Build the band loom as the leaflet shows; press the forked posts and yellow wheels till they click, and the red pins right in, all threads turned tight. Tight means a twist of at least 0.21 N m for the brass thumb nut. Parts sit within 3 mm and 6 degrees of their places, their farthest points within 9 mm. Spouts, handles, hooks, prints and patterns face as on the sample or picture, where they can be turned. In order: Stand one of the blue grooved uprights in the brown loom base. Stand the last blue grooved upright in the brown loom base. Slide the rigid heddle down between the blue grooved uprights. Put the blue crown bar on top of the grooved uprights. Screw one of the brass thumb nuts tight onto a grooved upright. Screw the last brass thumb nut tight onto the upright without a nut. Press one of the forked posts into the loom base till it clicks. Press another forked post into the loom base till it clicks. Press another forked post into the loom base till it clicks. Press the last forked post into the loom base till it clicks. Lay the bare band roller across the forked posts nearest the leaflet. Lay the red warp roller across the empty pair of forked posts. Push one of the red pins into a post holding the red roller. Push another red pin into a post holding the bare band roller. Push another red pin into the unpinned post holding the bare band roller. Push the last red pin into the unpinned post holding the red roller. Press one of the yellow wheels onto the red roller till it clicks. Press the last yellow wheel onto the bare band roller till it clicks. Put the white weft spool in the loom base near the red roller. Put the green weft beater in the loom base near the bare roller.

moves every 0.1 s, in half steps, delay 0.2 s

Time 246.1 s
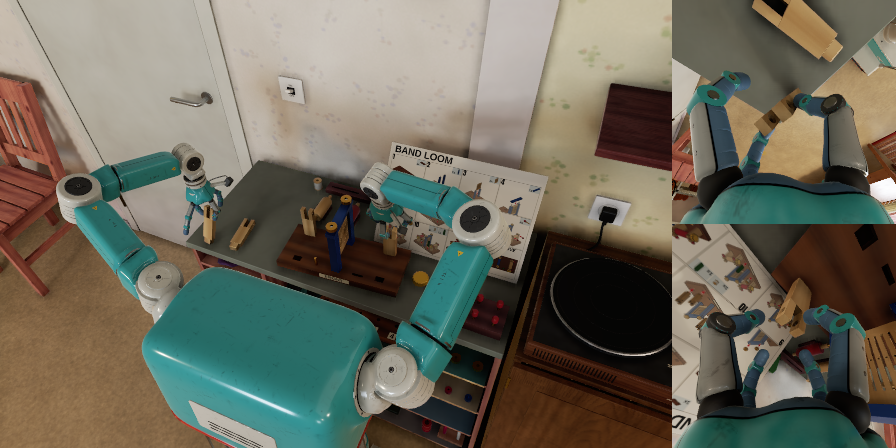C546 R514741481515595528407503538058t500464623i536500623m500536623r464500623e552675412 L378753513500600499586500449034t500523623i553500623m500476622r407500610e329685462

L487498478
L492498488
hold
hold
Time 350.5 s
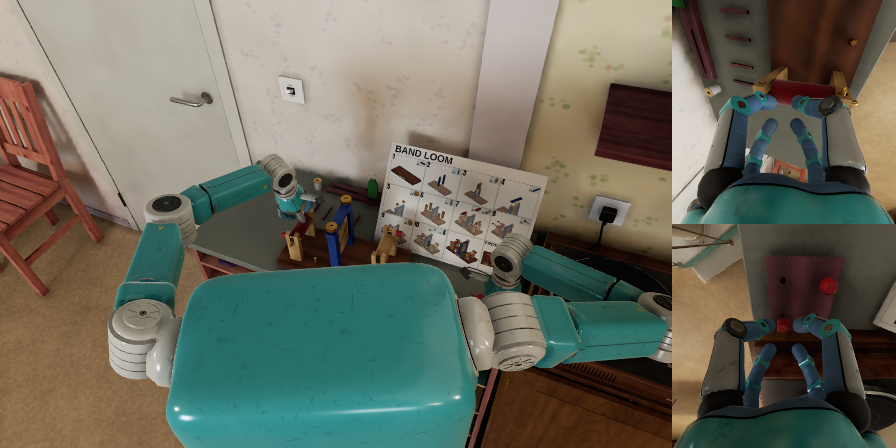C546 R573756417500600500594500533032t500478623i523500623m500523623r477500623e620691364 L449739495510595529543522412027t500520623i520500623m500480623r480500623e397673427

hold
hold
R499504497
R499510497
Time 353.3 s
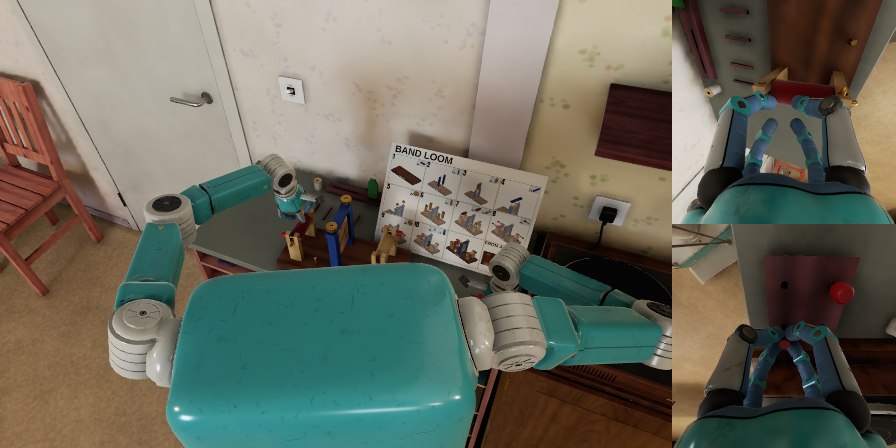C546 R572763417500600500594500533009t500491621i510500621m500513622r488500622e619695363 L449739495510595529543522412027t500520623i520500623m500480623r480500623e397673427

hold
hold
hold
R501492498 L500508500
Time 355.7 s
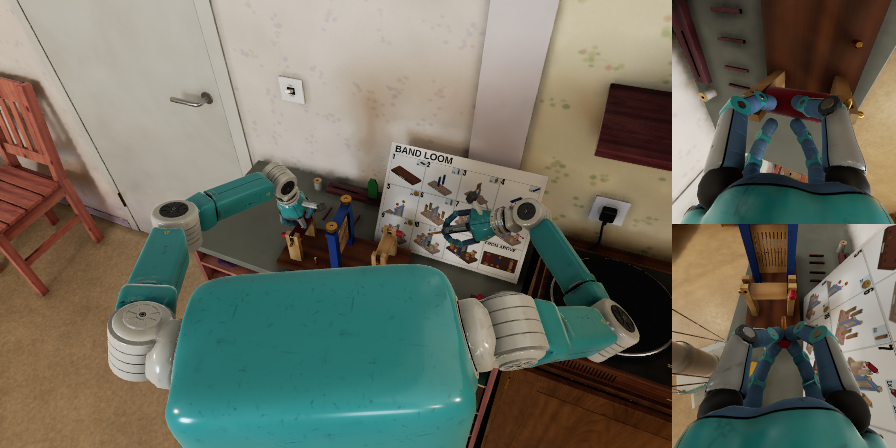C546 R545733462418547532557564552009t500491621i510500621m500512622r488500622e605710376 L450745495511595529542522412027t500520623i520500623m500480623r480500623e399677427

R434562450519500544500
R449552454516500536500
R464540462513500527500 Lr496500503
R482522480507498514500
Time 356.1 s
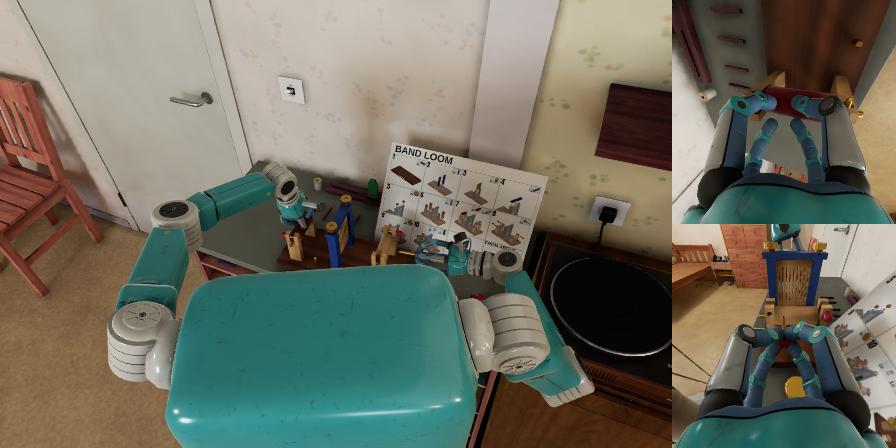C546 R529746452408511537533571562009t500491621i510500621m500512622r488500622e587730363 L450745495510595529542522412027t500520623i520500623m500480623r480500623e399677427

Rt499529474i461501458m499458450r542501452
R499500504500500500500t499529474i461501458m499458450r542501452
Ri461501459m499458451r542501452
Rt499529475i461501459m499458451r542501452
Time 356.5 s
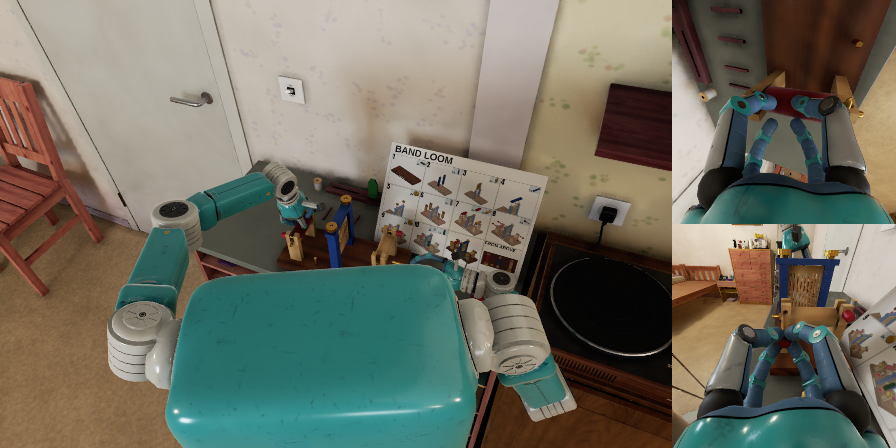C546 R525749448407500537526570566009t500491621i510500621m500512622r488500622e579735358 L450745495510595529542523412027t500520623i520500623m500480623r480500623e399677427

Rt499529475i461501459m499458451r542501452
Rt499529475i461501459m499458450r542501452 Lt500500499r495500502
R500500504t499529475i461501459m499458450r542501452
R501502507t499529475i461501459m499458450r542501452
Rt499529475i461501459m499458450r542501452 Lt500500501r495500503
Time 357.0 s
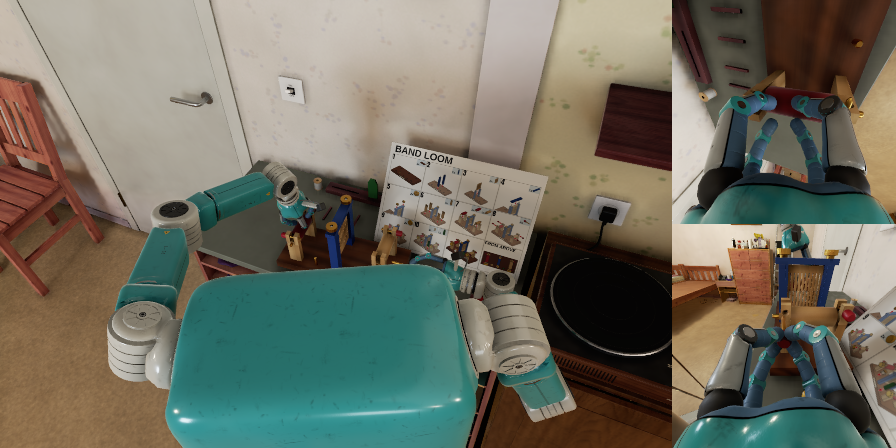C546 R525749448407500537527570566009t500491621i510500621m500512622r488500622e579735358 L450745496511595529542523412027t500520623i520500623m500480623r480500623e399677427

Rt499529475i461501459m499458450r542501451 Lt500498500i495500498m500505498r503500500
Ri461501459m499458449r542501451 Lt500491497i485500493m500515493r515500494
Ri461502459m499458449r542501451 Lt500485492i476500487m500524486r524500487
R497498503t499529475i461502459m499458449r542501451 Li481500489m500519489
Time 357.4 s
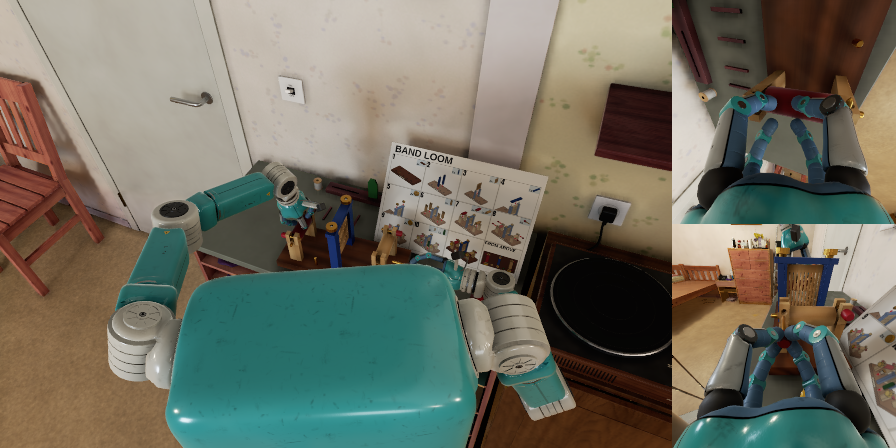C546 R525750449407500537527570566009t500491621i510500621m500512622r488500622e579735359 L450745496511595529542523412025t500520622i518500622m500482622r480500623e399677427

R494498504499500497500t499529475i461502459m499458449r542501451 Lt500488494i492500496m500508496r519500491
R489498506495500496500t499529475i461502459m499458449r542501451 Lt500498501i498500500m500502500r503500500
R486496507494502493500t499529475i461502460m499458449r542501451 Lt500502503i502500502m500497503r499500503
R486496509496502494500t499529475i461502460m499458449r542501451 Lt500504504i504500503m500495503r495500504
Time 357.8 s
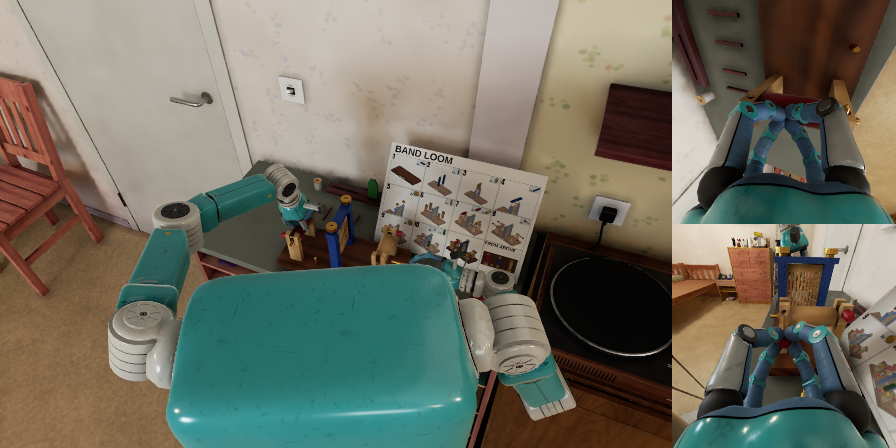C546 R525749449407501537527570566009t500491621i510500621m500512622r488500622e579735359 L450747495511595529542522412003t500510617i506500617m500494616r493500616e400678427

R486498507t499529475i461502460m499458449r542501451 Lt500505503i506500502m500494502r493500504
R486498507498500499500t499529475i461502460m499458449r542501451 Lt500505503i506500503m500494503r491500505
R486498507t499529475i461502460m499458449r542501451 Lt500506503i506500502m500493503r490500505
R486498507t499529475i461502460m499458448r542501450 Lm500494503r489500505
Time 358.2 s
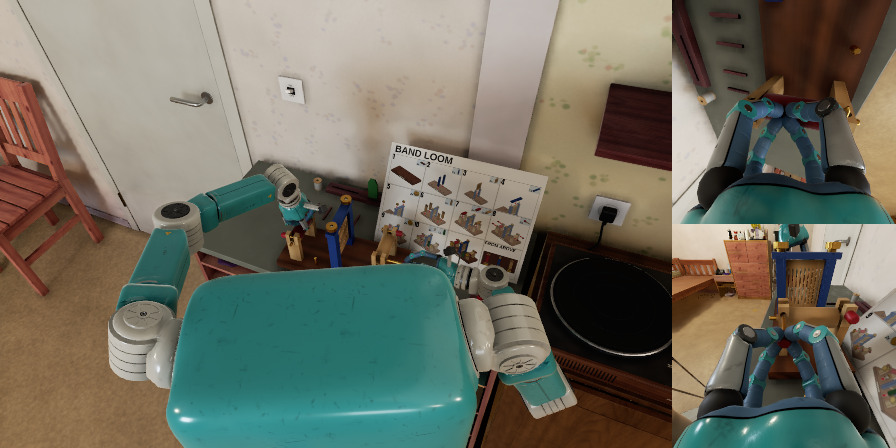C546 R522749450408505538530571563009t500491621i510500621m500512622r488500622e579735360 L451747495511595529542522412009t500512619i511500620m500490619r494500617e400678427

R486500507t499529475i461502460m499458448r542501450 Li503500501m500494503r489500506
R482500508t499529475i461502460m499458448r542501450 Lt500505503i503500501m500494503
R472498510t499529475i461502460m499458449r542501450 Lm500494503r489500506
R467498513t499529476i461502461m498458450r542501451
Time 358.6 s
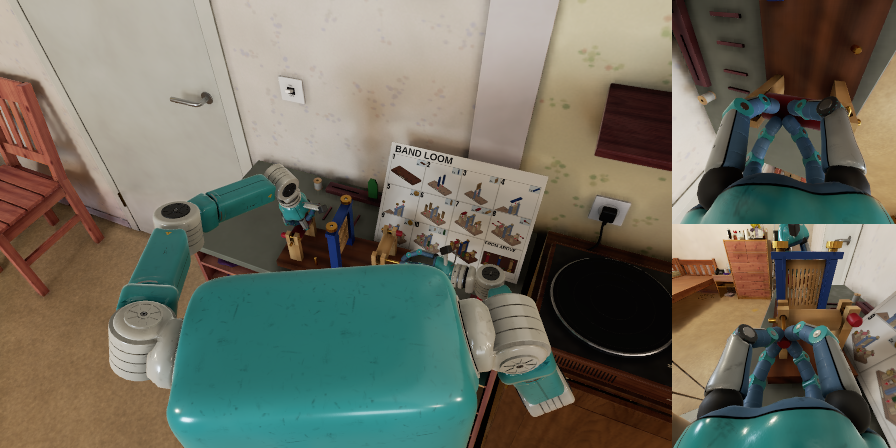C546 R520749451408506538530571563008t500491621i510500621m500512622r488500622e579735361 L451747495511595529542522412014t500515620i516500622m500488620r493500617e400678427

R467498513t499529476i461502461m498458450r542501451 Li499500500m500498502r491500506
R467498513t499528476i462502461m498458449r542501451
R466500515t499528476i462502461m498458449r542501451 Lm500499502
R466500515t499528476i462502461m498458449r542501451 Lr490500506
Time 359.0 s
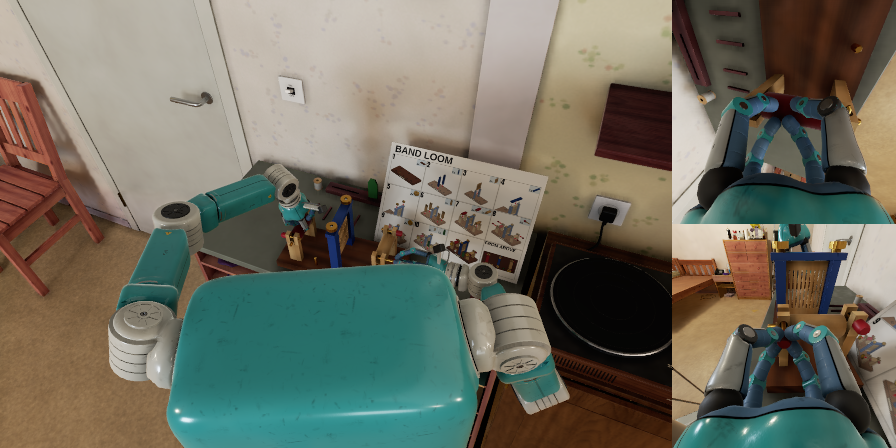C546 R516749453408506538530571563008t500491621i510500621m500512622r488500622e577736362 L451747495511595529542522412019t500518623i517500622m500486620r494500616e399678427

R466498515t499529476i462502461m498458449r542501451
R467500513t499528476i462502461m498458449r542501450
R471500512t499528476i462502461m498458449r542501450
R474500511t500530472i460500455m500458454r542500453 Li503500501m500495502r487500506
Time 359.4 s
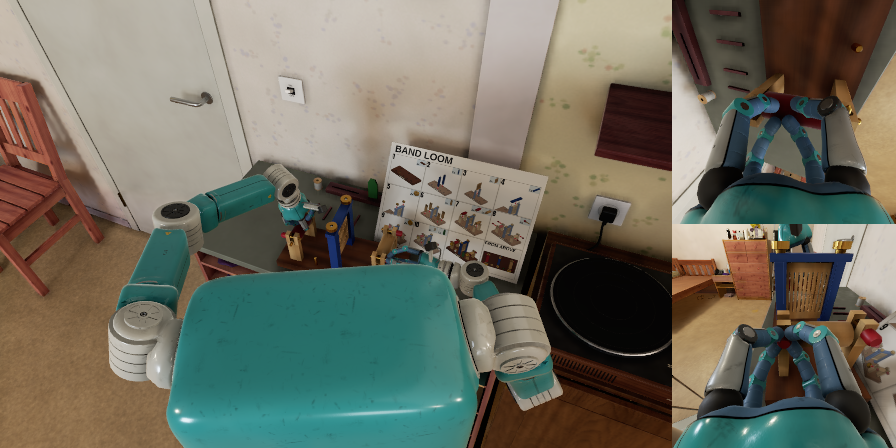C546 R511749455408506538530571563008t500490621i510500621m500512622r488500622e574736365 L450747495511595530542523412019t500519623i516500622m500486621r494500616e399678427

R478500511 Lt500502500i504500501m500493502r484500507
R486500507 Lm500492503r482500508
R497500503 Lt500501500m500492503r479500508
R502500501 Lr476500509
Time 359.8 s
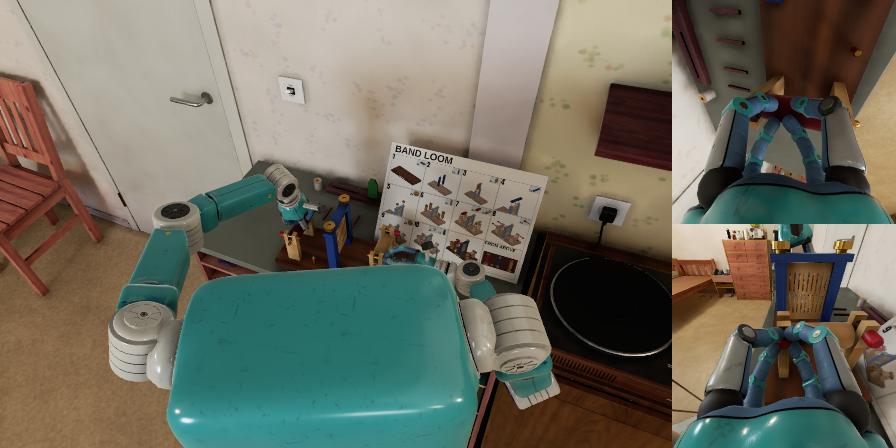C546 R509749455408506538530571563008t500491620i510500621m500512622r488500622e573736366 L450747495511595530542523412023t500520623i519500623m500483622r493500617e399678427

R502500501 Lm500495502r473500510
Lm500499500r470500511
R502500501 Lm500502499r468500511
Lm500503499r466500511
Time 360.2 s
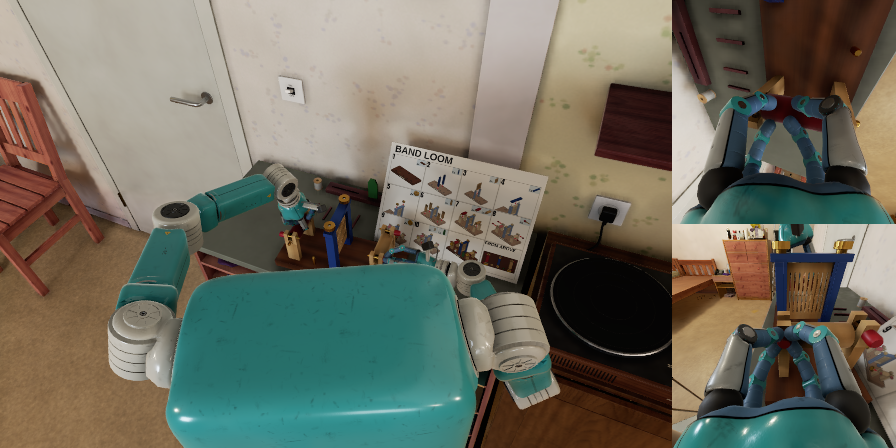C546 R510749455408506538530571563008t500491620i510500621m500513622r488500622e573736365 L450747496511595530542523412030t500520623i520500623m500476624r492500617e399678427

Lr464500510
Rt500520486i471500477m500469476r531500476 Lr462500510
R499500502t500504498i494500497m500493497r507500497 Lm500501500r459500510
Rt500499500i501500500m500501500r499500500 Lr458500510
Rt500498500i502500500m500502500r498500500 Lr458500509
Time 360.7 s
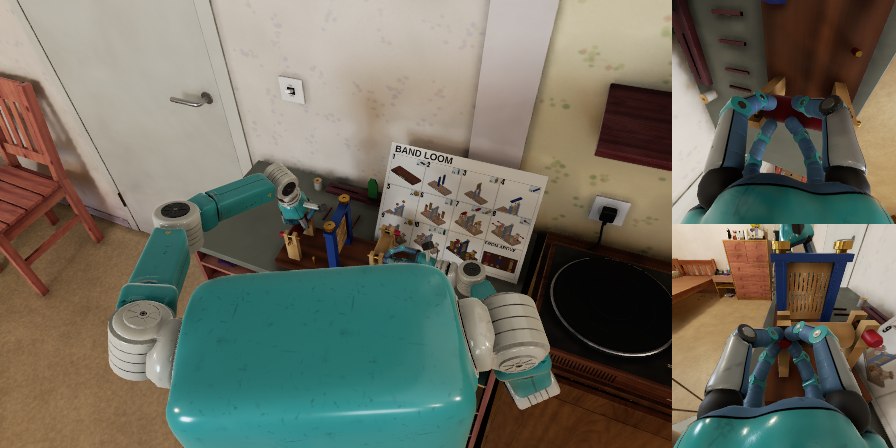C546 R510749455408506538530571563009t500491621i510500621m500513622r488500622e573736365 L450746496511595530542523412028t500520623i520500623m500479623r489500618e400678427

Rt500497499i502500499m500503499r497500499 Lr458500508
Rt500495500i506500500m500505500r494500500 Lr457500507
Rt500492501i508500501m500506500r493500500 Lr456500507
Rm500505501 Lr455500507
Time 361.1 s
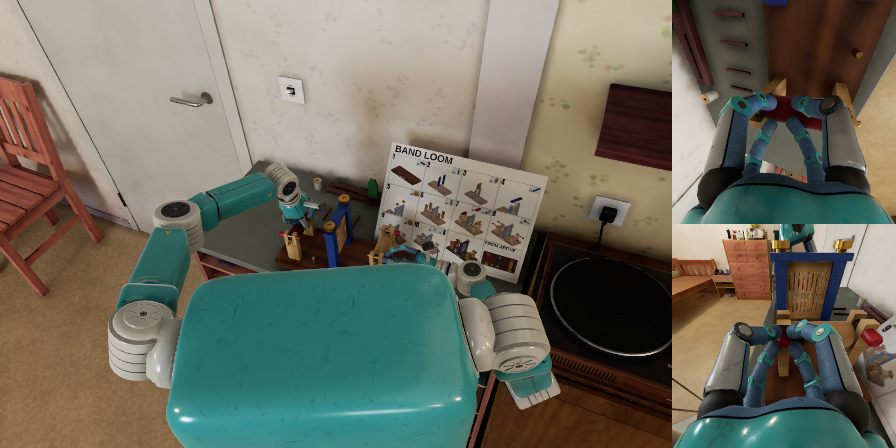C546 R510749455408506538530571563016t500486621i514500621m500516622r485500622e573736365 L451746496511595530542523412027t500520623i520500623m500479623r487500620e400677427

Rr497500501 Lr455500506
R496496500t500498501 Lr454500506
Lr453500506
Lr453500505
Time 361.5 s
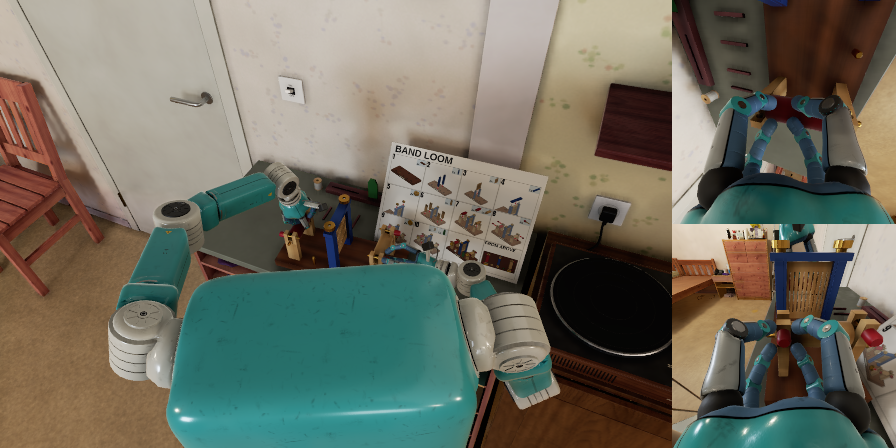C546 R510749455408506538530571563028t500479622i521500623m500521623r479500623e573736365 L451745496511595530542523412027t500520623i520500623m500480623r486500620e400677427

Lr453500505
Lr452500505
Lt500503500i503500500m500497500r450500503
R506498496 L486518492t500506500i506500500m500494500r447500502
R516496491 L486504492r448500502
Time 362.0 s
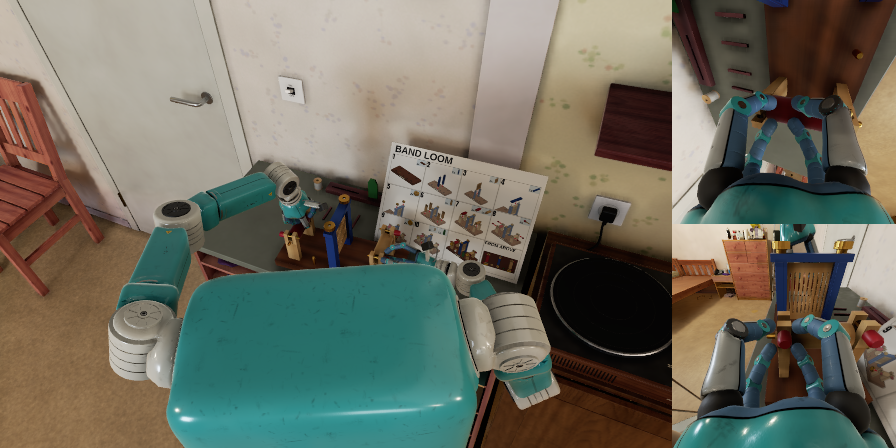C546 R509749455408506538530571563029t500478623i521500623m500521623r479500623e573736365 L451745496511595530542523412027t500520623i520500623m500480623r485500620e400677427

R525488491 L484486496
R525476491 L491466496r468500500
R522460489 L500426500r519500500
R517448490 L501410496r533500500
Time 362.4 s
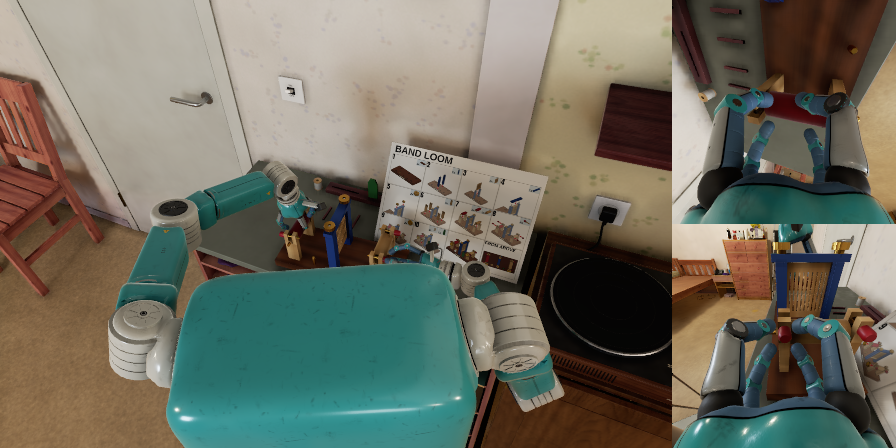C546 R513748454408506538530572563029t500478623i521500623m500521623r479500623e575736363 L449744495510595528542522412038t500526623i525500623m500474623r445500625e398676427

R509444495 L499402497r532500499
R501446498 L498404499
R499464497 L500416500
R499484497 L501432498
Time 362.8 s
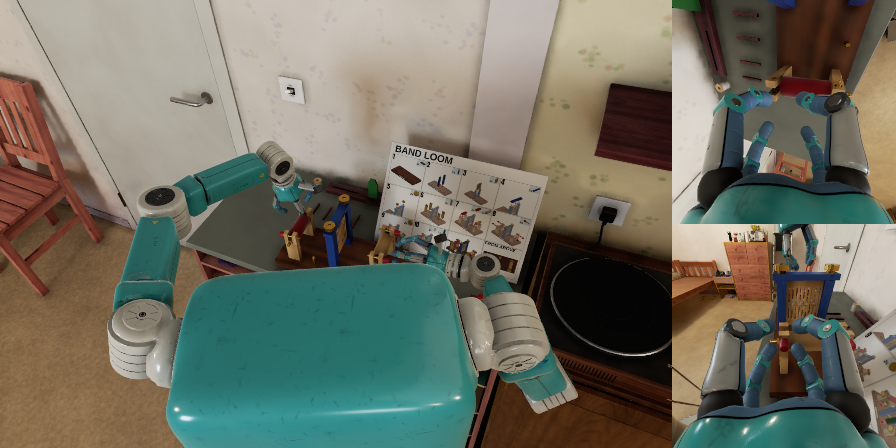C546 R516739453408506538530572563029t500479623i521500623m500521623r479500623e581734362 L449727495511595529542522412039t500526623i526500623m500474623r465500625e395667428

L499460497r502500500
L501484498
hold
hold
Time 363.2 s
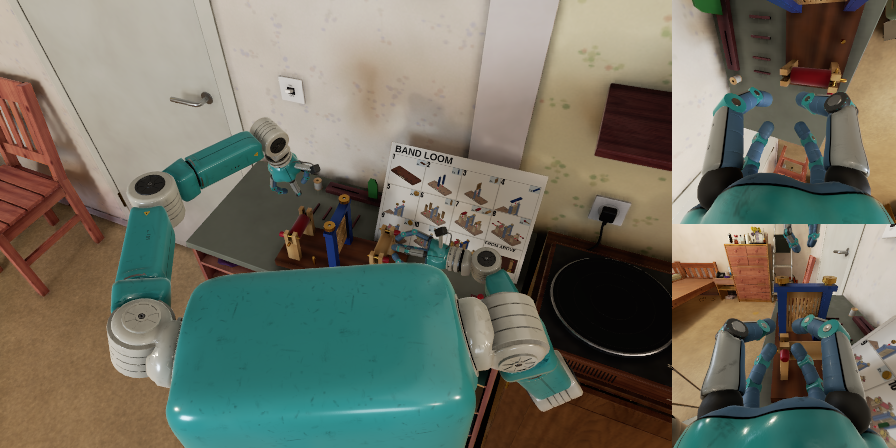C546 R516734452408506538530572563029t500479623i521500623m500521623r479500623e582733362 L449713495511595529542522412039t500526623i526500623m500474623r473500623e394659428

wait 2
R501498498
R501498496 L498500499
hold
R501498498
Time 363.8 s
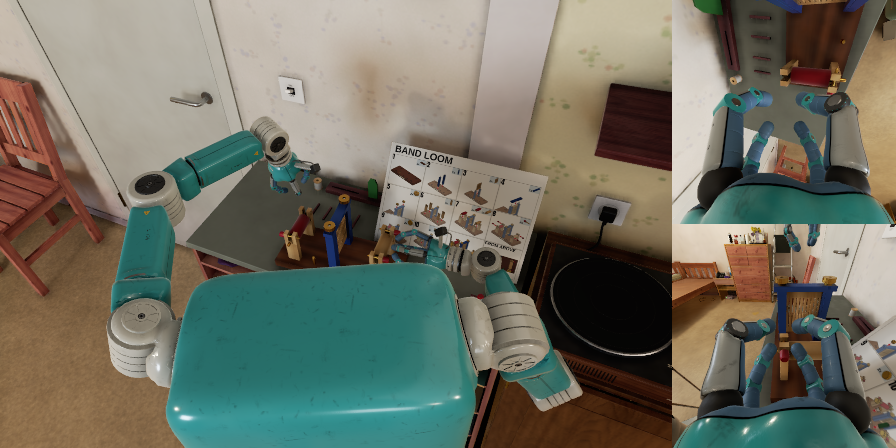C546 R516734453408506538530572563029t500479623i521500623m500521623r479500623e582733362 L450712495511595529542522412039t500526623i526500623m500474623r474500623e394659428

hold
hold
B500500499
B499500493
B498500484
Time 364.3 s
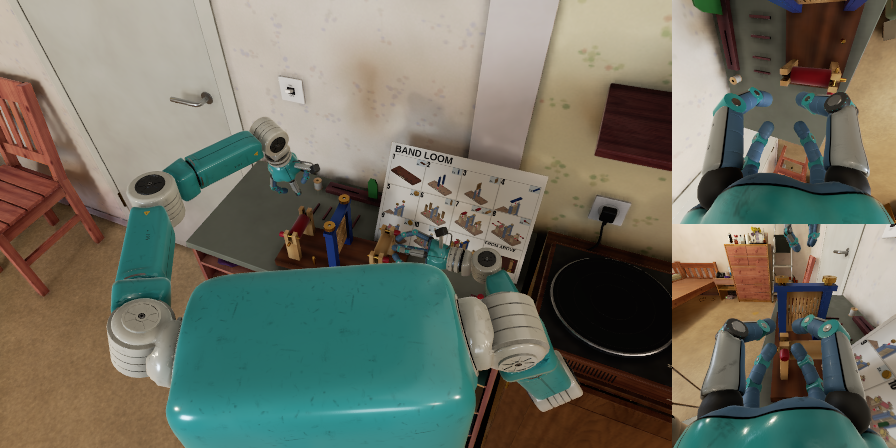C546 R516734452408506538530572563029t500479623i521500623m500521623r479500623e582733362 L449713495511595529542522412039t500526623i526500623m500474623r474500623e394659428

B498500473
R502496494 L504494495 B497499463
B496498455
R503498499500502500500 L502498501 B495497448
